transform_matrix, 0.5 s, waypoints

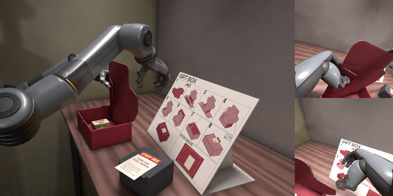R 709 -197 252, -1 49 -87, 100 1 0, 51, tips 17 13 123, 27 81 124, 6 81 124, -16 81 121. L 674 67 187, 0 -88 -47, -100 -1 0, 2, tips 16 -26 123, 23 -45 123, 6 -46 122, -12 -46 120. Base. Camera 336 -851 429, 47 83 -29, 87 -49 2
right matrix: -0.008 1.000 -0.010 0.709 0.873 0.012 0.487 -0.197 0.487 -0.005 -0.873 0.252; gripper: 0.051; thumb: 0.017 0.013 0.123; index: 0.027 0.081 0.124; middle: 0.006 0.081 0.124; ring: -0.016 0.081 0.121
left matrix: 0.007 -1.000 0.005 0.674 -0.466 -0.007 -0.885 0.067 0.885 0.004 -0.466 0.187; gripper: 0.002; thumb: 0.016 -0.026 0.123; index: 0.023 -0.045 0.123; middle: 0.006 -0.046 0.122; ring: -0.012 -0.046 0.120
base: 0.000 0.000 0.000

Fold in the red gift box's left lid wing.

right matrix: -0.008 1.000 -0.010 0.733 0.868 0.012 0.497 -0.229 0.497 -0.004 -0.868 0.192; gripper: 0.052
left matrix: 0.009 -1.000 0.006 0.674 -0.466 -0.009 -0.885 0.067 0.885 0.006 -0.466 0.186; gripper: 0.000; thumb: 0.021 -0.063 0.107; index: 0.021 -0.023 0.110; middle: 0.006 -0.035 0.115; ring: -0.012 -0.040 0.117
